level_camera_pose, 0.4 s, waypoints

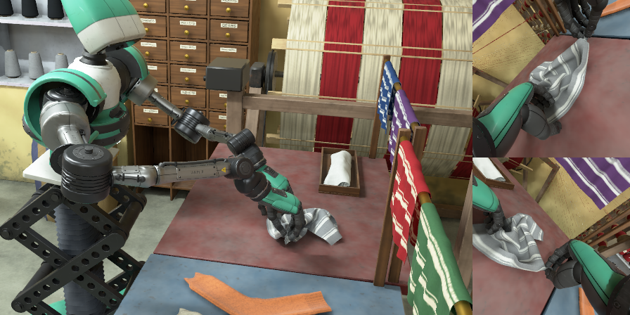R 142 646 1083, 12 99 2, 98 -13 15, 0, tips 16 42 122, 21 57 125, 4 57 124, -13 53 122, -28 55 109. L 128 697 1267, 4 100 -1, -92 5 40, 40, tips 14 -19 124, 21 -74 126, 4 -75 125, -12 -75 122, -28 -77 109. Base. Camera 1513, 1 39 92, 100 -3 0
R535661521512599502598487515000t500500500i500500500m500500500r500500500l500500500 L532674567504600499408505540040t500500500i500500500m500500500r500500500l500500500 B500500500

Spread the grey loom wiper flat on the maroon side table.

R536662521t500505498i500496499 L532675567504600499408505540034t501494500i500504500m500501500r500506500l500506500
